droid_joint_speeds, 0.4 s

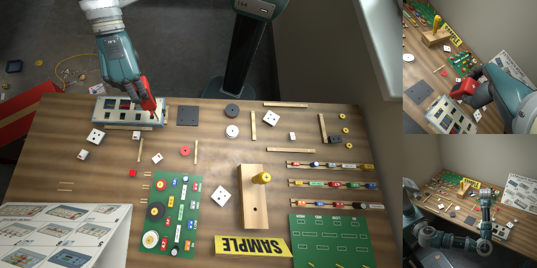R joints 72 48 -42 105 78 -89 11, 552 -152 260, 2 2 -100, 80 60 2, 36, tips 15 21 124, 24 71 125, 6 71 125, -10 42 56, -22 42 51. Torso joints 641. Base. Camera 734 94 667, -30 -12 -95, -40 92 1

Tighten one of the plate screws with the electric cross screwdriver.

[-0.01, 0.00, 0.00, 0.01, 0.00, 0.01, 0.00, 0.79, 0.002, 0.001, 0.000, 0.000, 0.000, 0.000, 0.000, 0.000, 0.000, -0.001, 0.003, -0.003, 0.000, 0.000, 0.000, 0.000, 0.000, 0.000, 0.000]
